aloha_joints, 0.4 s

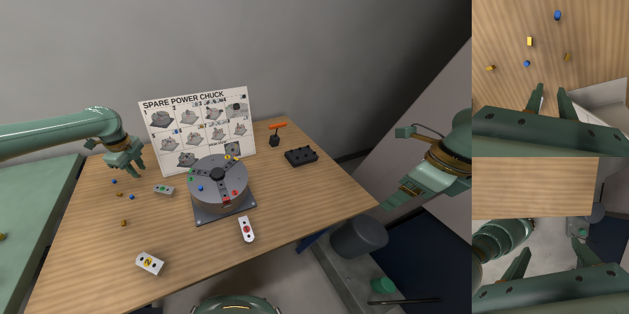R joints 116 87 -103 128 -124 114 -28, 350 -384 197, 0 0 -100, 52 -86 0, 80. L joints 97 57 -104 90 117 -90 -41, 509 359 87, -1 -1 -100, 99 -17 -1, 29. Torso joints 319. Base. Camera 153 1 536, 69 1 -72, 1 -100 0
[1.693, 1.000, -1.814, 1.573, 2.039, -1.568, -0.708, 0.26, 2.029, 1.516, -1.805, 2.234, -2.158, 1.994, -0.484, 0.73, 0.319, 0.000, 0.000, 0.000]

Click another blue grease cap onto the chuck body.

[1.584, 1.060, -1.757, 1.330, 2.033, -1.515, -1.027, 0.26, 2.029, 1.516, -1.805, 2.233, -2.159, 1.994, -0.483, 0.73, 0.319, 0.000, 0.000, 0.000]
